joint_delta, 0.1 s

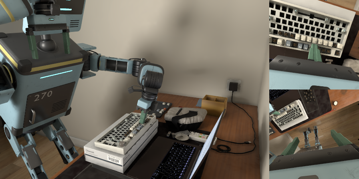R joints 157 32 -78 95 -53 115 -105, 400 -149 1216, 1 0 -100, 0 -100 0, 110. L joints 112 31 -80 82 -85 101 -118, 538 172 871, -25 -5 -97, -18 98 0, 0. Torso joints 360. Base. Camera 1073 -561 1319, -59 75 -31, 79 61 -2

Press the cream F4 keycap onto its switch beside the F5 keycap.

R499498499497498500498500 L488500495497492489494501 B500500500
